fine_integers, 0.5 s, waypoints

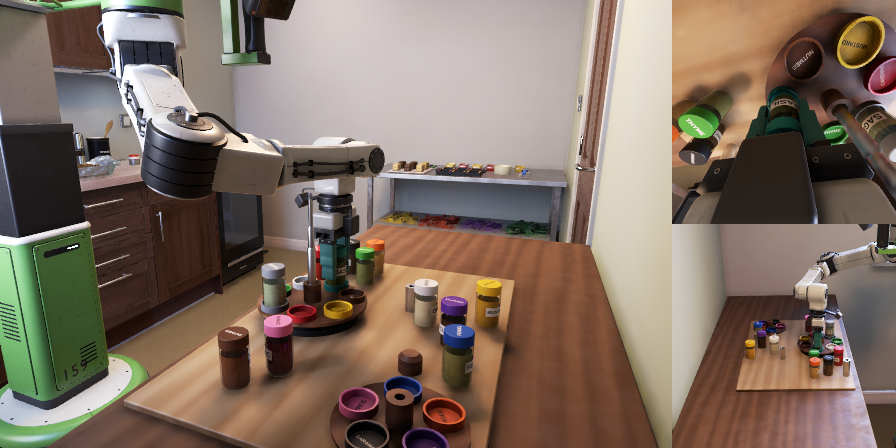R 670 98 81, 0 0 -100, -10 -100 0, 41. Base. Camera 1017 -684 386, -39 89 -24, 92 40 -1
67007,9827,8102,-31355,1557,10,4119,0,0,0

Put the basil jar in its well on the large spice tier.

67046,9862,7460,-31351,1540,16,5502,9,4,0
